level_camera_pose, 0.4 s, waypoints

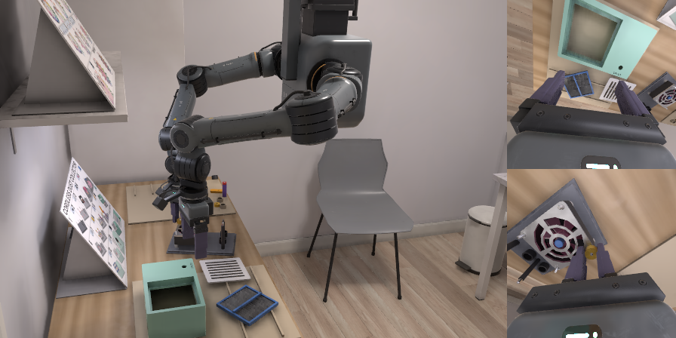R -232 761 1465, 1 100 1, -94 1 35, 23. L -133 615 1055, 0 100 0, -41 0 91, 94. Base. Camera 1653, 1 36 93, 100 -2 0
R442690616501600501406501535023 L467654514500600500459500591094 B500500500

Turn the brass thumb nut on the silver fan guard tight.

R442690616501600500462501592013
